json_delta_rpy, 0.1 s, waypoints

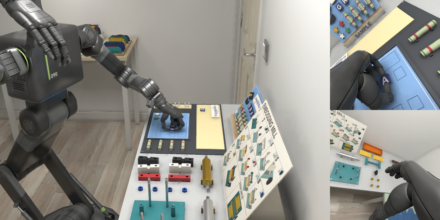R 425 -408 548, -1 0 -100, 100 0 -1, 96, tips 15 -12 123, 21 106 124, 4 106 125, -13 107 122, -28 104 102. L 434 262 2, -1 0 -100, -93 -36 1, 10, tips 18 -29 107, 18 -63 109, 7 -45 63, -10 -43 56, -22 -42 51. Base. Camera 1080 -1048 818, -42 80 -44, 89 45 -2

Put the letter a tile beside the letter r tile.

{"right": {"position": {"x": -0.2, "y": 0.0, "z": 0.1}, "rotation": {"roll": 0.0, "pitch": -0.3, "yaw": -0.2}}, "left": {"position": {"x": -0.3, "y": 0.2, "z": -6.4}, "rotation": {"roll": 0.0, "pitch": -0.1, "yaw": 0.5}, "grip": 0.00, "thumb": {"thumb_x": 0.3, "thumb_y": -10.0, "thumb_z": -5.3}, "index": {"index_x": 2.1, "index_y": 12.9, "index_z": -6.4}, "middle": {"middle_x": 0.0, "middle_y": -0.1, "middle_z": 0.8}, "ring": {"ring_x": 0.7, "ring_y": -0.4, "ring_z": 0.4}, "little": {"little_x": 0.4, "little_y": 0.0, "little_z": -0.1}}, "base": {"forward": -0.2, "left": 0.3, "turn_left": 0.0}}
